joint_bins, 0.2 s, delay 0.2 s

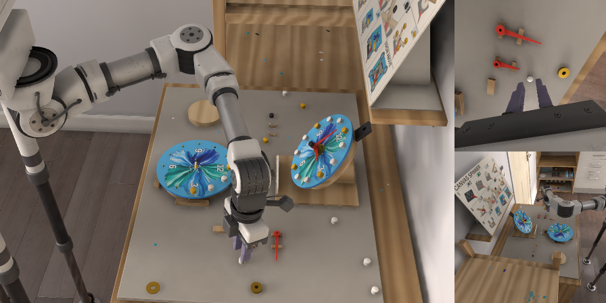R joints -32 96 99 108 82 79 -101, 672 -185 55, -7 -4 -100, 44 -90 0, 24. Torso joints 626. Base. Camera 658 -942 1089, -1 72 -70, 100 1 -1

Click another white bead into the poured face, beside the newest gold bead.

129 125 133 127 132 124 128 55 128 128 128 128
